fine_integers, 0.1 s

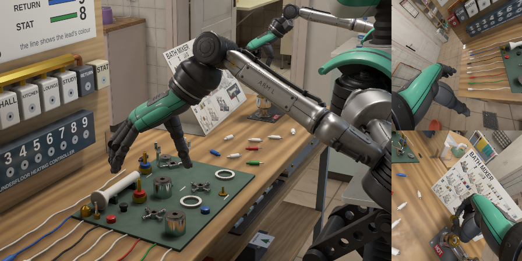R 509 -428 189, 0 0 -100, 91 42 -1, 0, tips 18 36 106, 19 53 108, 7 44 66, -10 41 59, -22 41 54. L 312 494 273, 1 0 -100, -88 -47 -1, 96, tips 15 12 123, 21 -106 124, 4 -106 125, -13 -107 122, -28 -104 102. Base. Camera -153 1168 648, 46 -81 -36, -87 -49 0
50927,-42787,18936,-16857,-26483,77,0,1759,3578,10596,1891,5272,10830,667,4444,6624,-1033,4131,5923,-2160,4109,5359,31183,49360,27342,-26938,16078,-134,9600,1503,1198,12309,2110,-10567,12423,399,-10621,12529,-1255,-10690,12154,-2814,-10438,10221,0,0,0

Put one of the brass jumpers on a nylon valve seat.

51863,-48027,18505,-16864,-26520,89,0,1825,3800,10498,1974,5058,10660,664,4451,6624,-1056,4155,5908,-2112,4105,5345,31173,49352,27349,-26939,16076,-126,9600,1503,1197,12309,2111,-10564,12424,399,-10617,12531,-1255,-10692,12153,-2813,-10436,10223,13,-1,0
